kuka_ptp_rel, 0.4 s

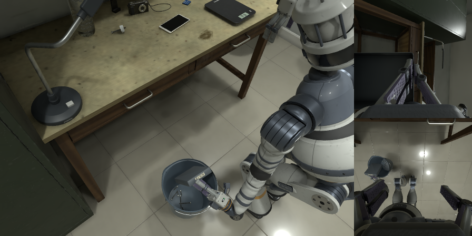R joints 164 27 102 98 131 111 -97, 336 -90 903, 0 0 -100, 0 -100 0, 120. L joints 34 -12 -79 42 118 112 137, 208 372 423, 80 34 49, -53 4 85, 2. Torso joints 218. Camera -13 736 1443, 43 -41 -81, -65 -76 4

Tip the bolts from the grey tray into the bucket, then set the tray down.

R: PTP_REL {A1 0.08, A2 -0.03, A3 0.03, A4 -0.08, A5 0.04, A6 0.07, A7 0.00}
R: GRIP(120.0)
L: PTP_REL {A1 6.64, A2 0.30, A3 -5.93, A4 10.87, A5 -6.27, A6 -10.73, A7 2.03}
L: GRIP(0.3)
